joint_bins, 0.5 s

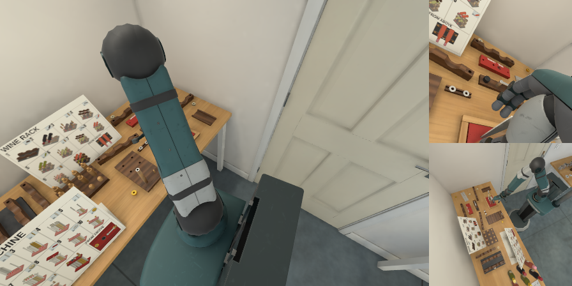R joints 36 30 130 -18 -1, 451 -264 228, 0 -1 -100, 82 -58 1, 40, tips 15 19 124, 24 75 125, 7 75 125. Torso joints 798. Base. Head -65 55. Camera -30 107 940, 24 -52 -82, -91 -42 0

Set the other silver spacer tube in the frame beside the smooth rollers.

85 116 159 111 128 107 128 128 128 128 128 128 128 128 128 128 128 128 128 128 128
